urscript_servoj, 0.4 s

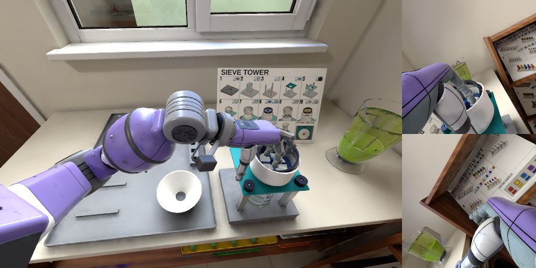R joints -38 16 4 130 67 41 43, 264 -315 94, 98 21 0, 21 -98 0, 96, tips 15 -12 123, 21 106 124, 4 106 125, -13 107 122. L joints 66 37 -38 133 55 -63 19, 431 -19 207, 13 -42 -90, -58 70 -42, 90, tips 16 26 117, 21 -57 126, 4 -101 125, -13 -57 121. Torso joints 397. Base. Head 24 43. Camera 173 34 501, 66 30 -69, 41 -91 0
servoj([-0.6621, 0.2781, 0.0777, 2.2740, 1.1643, 0.7185, 0.7459]) # right
rq_move(0) # right
set_thumb([0.015, -0.012, 0.123]) # right
set_index([0.021, 0.106, 0.124]) # right
set_middle([0.004, 0.106, 0.125]) # right
set_ring([-0.013, 0.107, 0.122]) # right
servoj([1.1481, 0.6444, -0.6706, 2.3278, 0.9582, -1.0969, 0.3388]) # left
rq_move(15) # left
set_thumb([0.016, 0.026, 0.117]) # left
set_index([0.021, -0.057, 0.126]) # left
set_middle([0.004, -0.101, 0.125]) # left
set_ring([-0.013, -0.057, 0.121]) # left
set_torso([0.397])
set_base([0.000, 0.000, 0.0000])
set_head([0.4198, 0.7576])

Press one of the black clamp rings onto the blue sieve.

servoj([1.0835, 0.6668, -0.6498, 2.3191, 0.9788, -1.0078, 0.3013]) # left
set_thumb([0.016, 0.027, 0.117]) # left
